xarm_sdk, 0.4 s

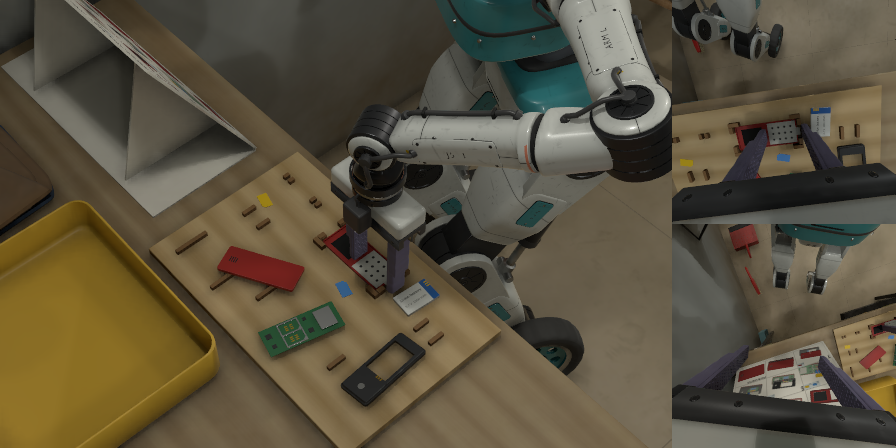R 436 -64 1094, 0 0 -100, 0 100 0, 128. L 339 388 810, 0 -1 -100, -45 89 -1, 63. Camera 574 1240 2041, -13 -60 -79, -97 24 -3
right.set_servo_cartesian([435.7, -64.4, 1093.6, 180.0, 0.0, -180.0])
right.set_gripper_position(850)
left.set_servo_cartesian([339.4, 388.4, 809.6, -179.6, -0.1, -153.3])
left.set_gripper_position(420)

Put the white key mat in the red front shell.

right.set_servo_cartesian([435.7, -64.2, 1093.6, 180.0, 0.0, -180.0])
left.set_servo_cartesian([339.4, 388.5, 806.5, -179.5, -0.1, -153.3])
left.set_gripper_position(367)
